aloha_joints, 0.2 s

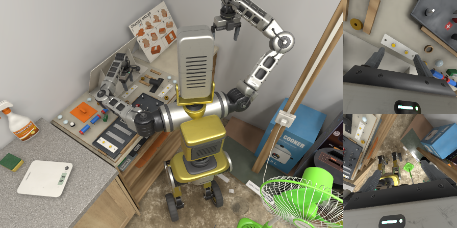R joints 164 43 -122 89 -39 115 -137, 317 -250 438, 0 0 -100, 0 -100 0, 110. L joints 81 37 -74 68 -101 97 -92, 556 260 80, 0 0 -100, -85 53 0, 80. Torso joints 379. Base. Camera -552 229 1088, 61 -13 -78, -27 -96 -6
[1.410, 0.643, -1.291, 1.193, -1.761, 1.689, -1.605, 0.72, 2.869, 0.752, -2.122, 1.560, -0.688, 2.011, -2.394, 1.00, 0.379, 0.000, 0.000, 0.000]

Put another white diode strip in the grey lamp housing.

[1.412, 0.646, -1.306, 1.176, -1.755, 1.674, -1.892, 0.72, 2.869, 0.752, -2.122, 1.560, -0.688, 2.011, -2.394, 1.00, 0.379, 0.000, 0.000, 0.000]
